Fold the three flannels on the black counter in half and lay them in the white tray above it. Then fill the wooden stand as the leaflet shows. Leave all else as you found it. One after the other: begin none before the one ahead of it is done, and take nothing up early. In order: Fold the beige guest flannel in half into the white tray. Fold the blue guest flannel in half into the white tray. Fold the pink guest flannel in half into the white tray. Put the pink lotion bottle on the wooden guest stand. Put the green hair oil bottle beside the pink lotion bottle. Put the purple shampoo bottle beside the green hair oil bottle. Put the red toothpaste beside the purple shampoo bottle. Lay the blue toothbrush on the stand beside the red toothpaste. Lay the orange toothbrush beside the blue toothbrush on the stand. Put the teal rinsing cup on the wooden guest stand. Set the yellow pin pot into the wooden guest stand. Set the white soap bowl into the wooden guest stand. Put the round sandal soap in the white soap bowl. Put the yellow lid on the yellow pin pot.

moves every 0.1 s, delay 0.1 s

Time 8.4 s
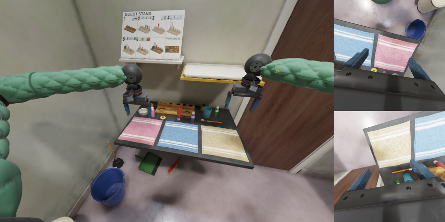C535 R593585370500600500402500520110e679537277 L462594369500600499402500520110e341545333 E512534

Re499489505 Le503488504
Re499490505 Le503489504
Re499490506 Le503490504
Re499489506 Le503488504
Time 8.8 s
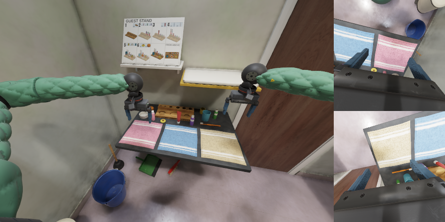C535 R593593370500600500402500520110e679540277 L462603369500600499402500520110e341548333 E512534

Re499488506 Le503486504
Re498487506 Le503486504
Re498489506 Le504488505
Re498489506 L500498499e504488505
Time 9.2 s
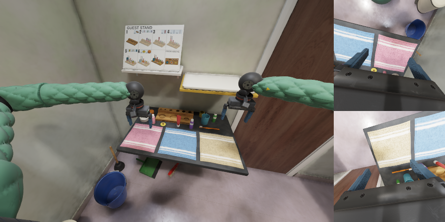C535 R593603370500600500402500520110e679544277 L462612369500600499402500520110e341552333 E512534

R500498499e498489506 Le504488505
Re498490506 Le504490504
Re498493506 Le504493504
L500498499
